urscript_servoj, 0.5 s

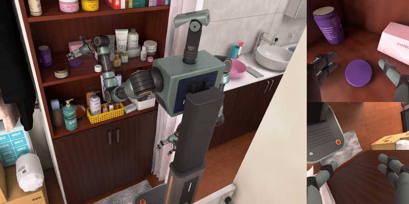R joints -22 -6 67 -137 56 78, 189 -43 745, 0 63 -77, 32 73 60, 84, tips 0 -51 145, 12 49 147, -12 50 147. L joints 41 7 103 -25 -97 106, 659 397 1361, 63 53 -57, 58 -81 -11, 86, tips 0 52 146, 12 -50 146, -12 -51 147. Torso joints 926. Camera -773 709 2120, 67 -43 -61, -48 -87 8
servoj([-0.3754, -0.0979, 1.1751, -2.3956, 0.9701, 1.3694]) # right
rq_move(86) # right
set_thumb([0.000, -0.051, 0.145]) # right
set_index([0.012, 0.049, 0.147]) # right
set_middle([-0.012, 0.050, 0.147]) # right
servoj([0.7234, 0.1279, 1.8030, -0.4324, -1.6888, 1.8425]) # left
rq_move(81) # left
set_thumb([0.000, 0.052, 0.146]) # left
set_index([0.012, -0.050, 0.146]) # left
set_middle([-0.012, -0.051, 0.147]) # left
set_torso([0.926])

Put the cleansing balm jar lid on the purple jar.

rq_move(84) # right
set_thumb([0.000, -0.052, 0.145]) # right
set_index([0.012, 0.051, 0.147]) # right
servoj([0.6991, 0.1307, 1.8037, -0.4285, -1.6687, 1.8565]) # left
rq_move(80) # left
set_index([0.012, -0.051, 0.146]) # left
